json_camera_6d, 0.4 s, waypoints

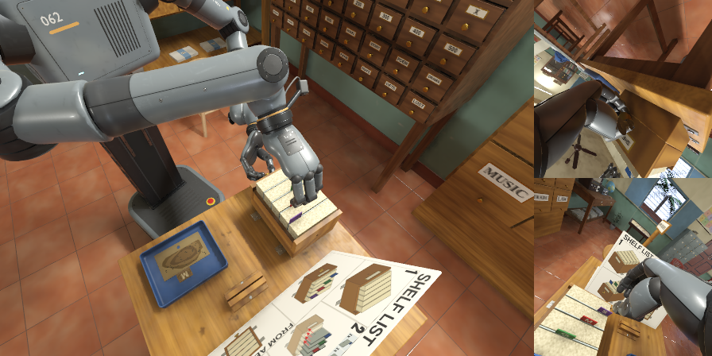R 70 20 505, 8 66 75, 51 62 -60, 19, tips 17 29 124, 25 64 125, 6 64 125, -14 65 121. L 3 -9 737, 56 69 -46, 76 -64 -2, 12, tips 23 -35 123, 25 -65 125, 6 -62 124, -14 -58 121. Camera 661, 2 -57 -82
{"right": {"position": [0.070, 0.020, 0.505], "rotation": [0.856, -0.428, 0.290, 0.511, 0.617, -0.598], "gripper": 0.019, "thumb": [0.017, 0.029, 0.124], "index": [0.025, 0.064, 0.125], "middle": [0.006, 0.064, 0.125], "ring": [-0.014, 0.065, 0.121]}, "left": {"position": [0.003, -0.009, 0.737], "rotation": [0.311, 0.338, 0.888, 0.765, -0.644, -0.023], "gripper": 0.012, "thumb": [0.023, -0.035, 0.123], "index": [0.025, -0.065, 0.125], "middle": [0.006, -0.062, 0.124], "ring": [-0.014, -0.058, 0.121]}}

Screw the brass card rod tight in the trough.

{"right": {"position": [0.070, 0.020, 0.505], "rotation": [0.856, -0.428, 0.290, 0.511, 0.617, -0.599], "gripper": 0.019, "thumb": [0.017, 0.028, 0.124], "index": [0.025, 0.064, 0.125], "middle": [0.006, 0.064, 0.125], "ring": [-0.014, 0.065, 0.121]}, "left": {"position": [0.002, -0.010, 0.738], "rotation": [0.311, 0.337, 0.889, 0.765, -0.644, -0.024], "gripper": 0.013, "thumb": [0.023, -0.034, 0.123], "index": [0.025, -0.066, 0.125], "middle": [0.006, -0.063, 0.124], "ring": [-0.014, -0.059, 0.121]}}
